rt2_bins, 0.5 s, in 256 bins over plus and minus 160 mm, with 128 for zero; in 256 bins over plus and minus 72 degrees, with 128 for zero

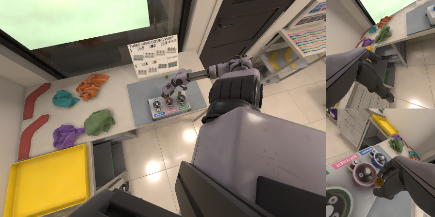R 264 -423 912, 0 -1 -100, 69 73 -1, 34, tips 15 22 125, 23 71 126, 5 70 125, -11 40 66, -27 38 59. L 250 240 1022, 0 0 -100, -94 34 0, 96, tips 15 12 123, 26 -105 124, 5 -106 125, -16 -106 122, -40 -102 103. Base. Camera 177 -49 1732, 10 -30 -95, -94 -33 0

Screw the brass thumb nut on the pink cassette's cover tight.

0 128 129 129 128 127 231 200 127 134 128 127 123 128 128 123 129 128 128 128 128 128 128 128 128 128 128 128 128 0 128 128 128 128 128 128 128 128 128 128 128 128 128 128 128 128 128 128
